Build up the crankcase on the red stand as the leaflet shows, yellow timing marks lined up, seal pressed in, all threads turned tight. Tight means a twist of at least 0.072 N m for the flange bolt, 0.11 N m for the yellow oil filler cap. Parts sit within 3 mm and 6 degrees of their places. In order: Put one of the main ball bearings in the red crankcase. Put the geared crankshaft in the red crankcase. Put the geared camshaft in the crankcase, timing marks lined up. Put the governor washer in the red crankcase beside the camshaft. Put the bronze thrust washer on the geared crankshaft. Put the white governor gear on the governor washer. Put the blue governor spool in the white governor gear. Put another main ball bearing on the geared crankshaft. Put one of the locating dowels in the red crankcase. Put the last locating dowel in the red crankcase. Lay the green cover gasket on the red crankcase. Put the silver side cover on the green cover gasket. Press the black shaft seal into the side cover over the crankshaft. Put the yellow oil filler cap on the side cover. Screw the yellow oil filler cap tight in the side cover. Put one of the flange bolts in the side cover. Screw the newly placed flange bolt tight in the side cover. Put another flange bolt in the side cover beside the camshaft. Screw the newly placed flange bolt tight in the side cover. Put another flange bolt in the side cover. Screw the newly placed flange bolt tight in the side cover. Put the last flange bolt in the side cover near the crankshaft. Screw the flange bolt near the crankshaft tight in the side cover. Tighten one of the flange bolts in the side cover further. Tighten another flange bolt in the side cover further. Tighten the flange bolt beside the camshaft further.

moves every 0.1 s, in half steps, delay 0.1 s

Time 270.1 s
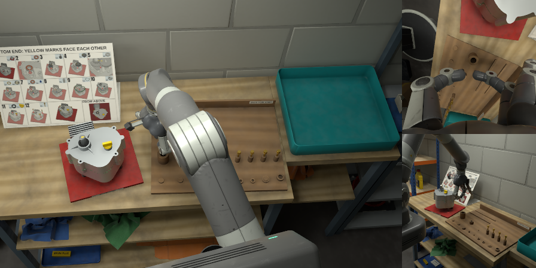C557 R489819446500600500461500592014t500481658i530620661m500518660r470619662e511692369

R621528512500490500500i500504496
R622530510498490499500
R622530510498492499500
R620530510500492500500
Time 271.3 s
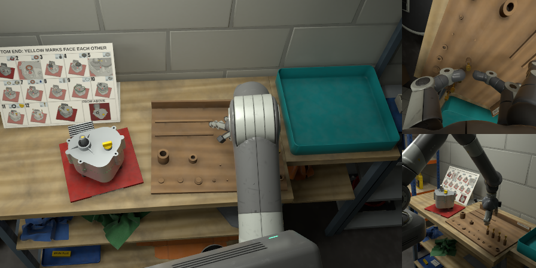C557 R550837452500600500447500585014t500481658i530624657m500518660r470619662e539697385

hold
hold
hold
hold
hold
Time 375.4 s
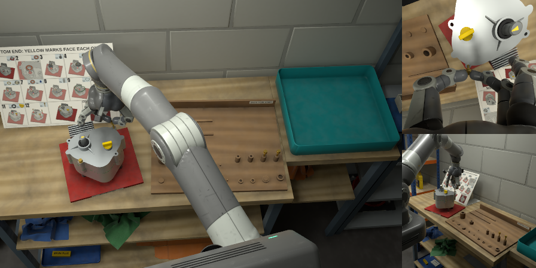C557 R444815461499600498403500523003t500485657i530594676m500511660r470594676e499718384

R500528500504508499500
R501518498502544499500
R501506498500584500500
R500504500500602500500
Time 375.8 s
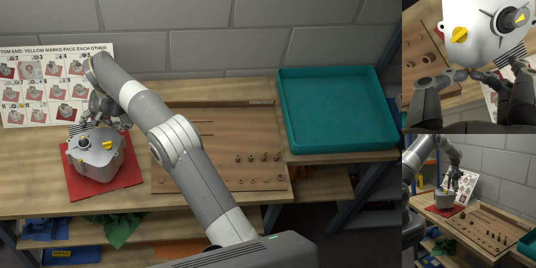C557 R444818461500600500415500553004t500485657i530594676m500512660r470594676e496719383

R501502498500604500500
R502502499498604499500
R502504499498604499500
R502502499501604498500e472508482
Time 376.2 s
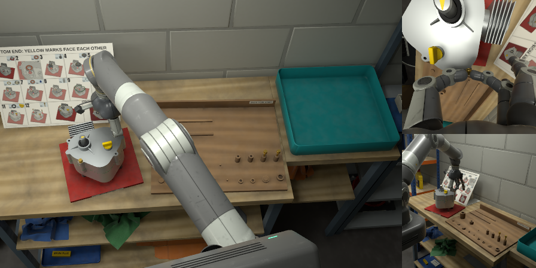C557 R444818461499600499479501598004t500485657i530594676m500512660r470594676e493719380

R501502498501606498500
R501502498500606500500
R501502498500604500500
R501502496498604499500
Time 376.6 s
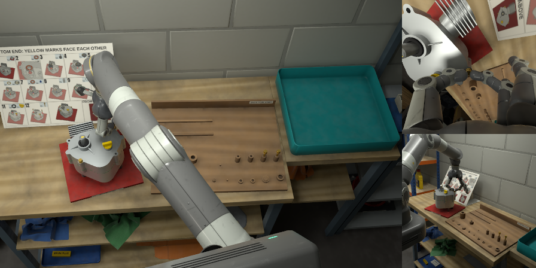C557 R444818461500600500557500582004t500485657i530594676m500512660r470594676e487721377

R501502496498604499500
R501502496500604500500
R501502496501606498500
R501502496499608498500
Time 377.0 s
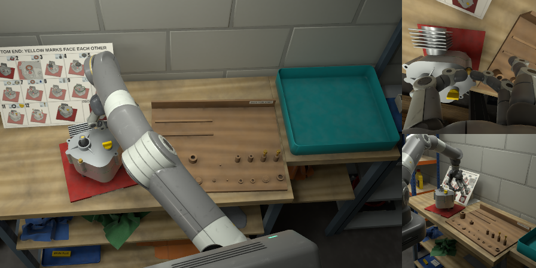C557 R445818461500600500599500516004t500485657i530594676m500512660r470594676e483724374

R499502496500610500500
R499502496500610500500
R499502498500610500500
R499502498500588500500e478520488
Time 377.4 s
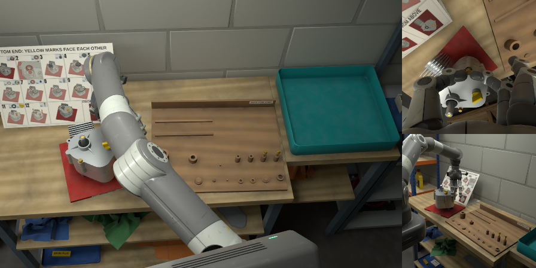C557 R445818461500600500577500436004t500485657i530594676m500512660r470594676e479727371

R499502498500544500500
hold
hold
R499500498498492499500t500504498m500494497
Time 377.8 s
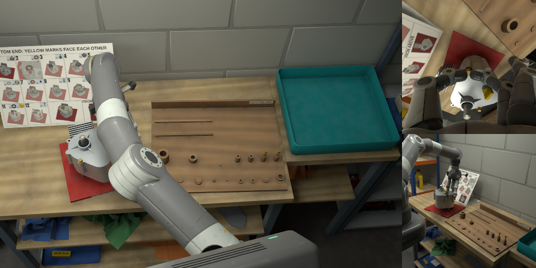C557 R445818461500600500563500422004t500485657i530594676m500512660r470594676e477728369

R499500498498482499500t500502499m500497499
R499500498500448500500t500499500m500501500
R501500498500412500500t500498500m500502500
R500500500500396500500t500496500m500504500
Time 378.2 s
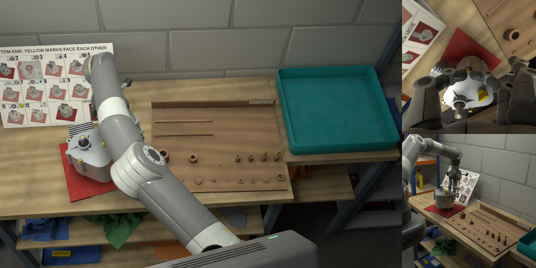C557 R444818460500600499588499452005t500484658i530594676m500512660r470594676e479727371

R501500502499394502500m500504500
R500498500499394502500t500499500i500513494m500503500r500514493
R499498502502396501500i500520489m500502500r500517491
R500498500500396500500r500517490
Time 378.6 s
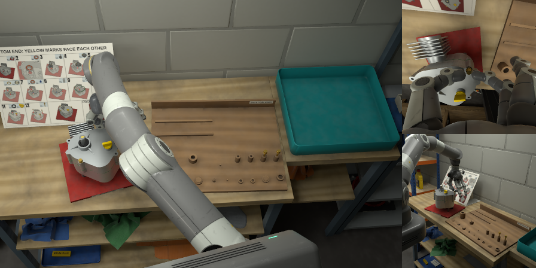C557 R444819461500600500595500532012t500481657i530605671m500516660r470606671e484723374

R500498500499396502500i500515490r500516489
R500500500499396502500i500511492r500513490
R500500500500396500500i500509493r500509493
R500500500500396500500
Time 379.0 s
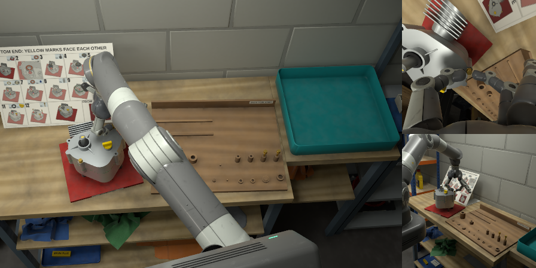C557 R444818461500600500542500591012t500482657i530621660m500517660r470622659e489720377

R500500500500396500500i500503497r500502498e515496512
R500500500500396500500
R500498500499398502500i500501499
R500498500498398501500r500501499
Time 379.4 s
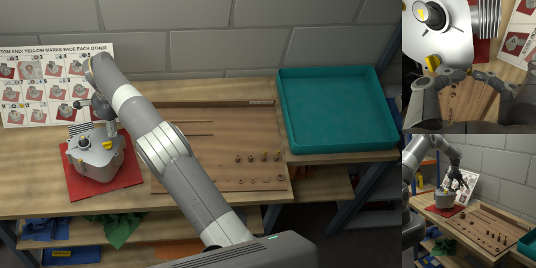C557 R444818461500600500464500593012t500482657i530624657m500517660r470624657e493719380

R500500500500396500500
R500502500500410500500
R501500498500450500500
hold
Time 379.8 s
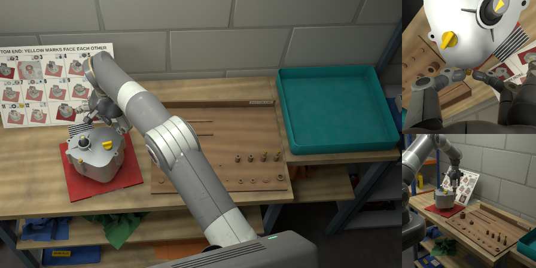C557 R444819460500600499416500554012t500482657i530624657m500517660r470624657e496719383

R500500500500500500500
hold
Rt500505501m500495500
R502500501500504500500
